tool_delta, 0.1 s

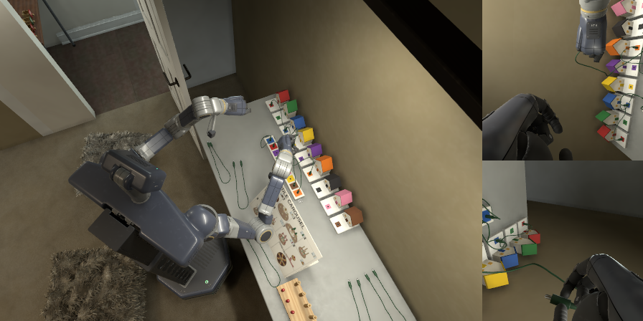R 210 1240 701, 71 54 44, -52 -2 86, 1, tips 18 34 106, 19 57 108, 7 44 66, -10 42 58, -21 41 53. L -46 1055 772, 4 76 65, -100 0 7, 12, tips 18 -28 106, 18 -65 107, 7 -44 75, -10 -41 66, -21 -39 59. Base. Camera 1607, -3 89 45, 100 3 0

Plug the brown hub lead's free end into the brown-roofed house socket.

R502502499499500499499t501502499i501496498m500500500r500500500l500500500 L500500500500500500501t500501500i500500500m500500499r500500500l500500500 B500500500
